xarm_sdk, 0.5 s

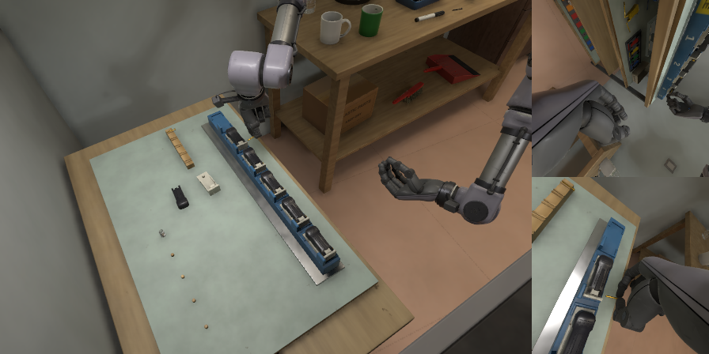R 140 -403 68, 24 33 -91, -75 -53 -39, 0, tips 16 39 108, 21 53 110, 5 44 65, -12 42 58, -28 39 53. L 100 -61 41, -45 -80 40, -11 50 86, 10, tips 15 -34 124, 22 -59 125, 5 -59 125, -12 -60 122, -31 -61 110. Base. Camera 716 -111 707, -56 -27 -78, -37 93 -5
right.set_servo_cartesian([139.7, -403.0, 68.3, -156.9, 6.7, -52.0])
right.set_gripper_position(0)
right.move_thumb(15.6, 38.6, 108.4)
right.move_index(21.4, 52.9, 110.0)
right.move_middle(5.0, 44.3, 65.2)
right.move_ring(-11.7, 42.1, 57.8)
right.move_little(-27.5, 39.4, 52.5)
left.set_servo_cartesian([100.2, -60.7, 41.2, 64.9, -18.4, -21.1])
left.set_gripper_position(86)
left.move_thumb(15.3, -34.5, 124.4)
left.move_index(21.5, -59.2, 125.4)
left.move_middle(5.0, -59.2, 125.3)
left.move_ring(-11.9, -59.8, 121.8)
left.move_little(-31.0, -61.0, 109.6)
base.move(0.0, 0.0, 0.0)

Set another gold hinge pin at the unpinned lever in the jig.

right.set_servo_cartesian([148.4, -409.2, 69.1, -156.6, 7.2, -56.8])
right.move_thumb(16.4, 41.7, 107.2)
right.move_index(21.4, 49.9, 108.0)
right.move_middle(5.0, 44.4, 65.4)
right.move_ring(-11.7, 42.1, 58.1)
right.move_little(-27.7, 39.1, 53.1)
left.set_servo_cartesian([100.4, -60.8, 41.2, 64.9, -18.4, -21.1])
left.set_gripper_position(85)
left.move_thumb(15.4, -34.5, 124.4)
left.move_index(21.5, -59.2, 124.7)
left.move_middle(5.0, -58.6, 124.6)
left.move_ring(-12.4, -59.8, 121.9)
left.move_little(-31.1, -61.5, 109.5)
base.move(0.0, -0.1, 0.0)
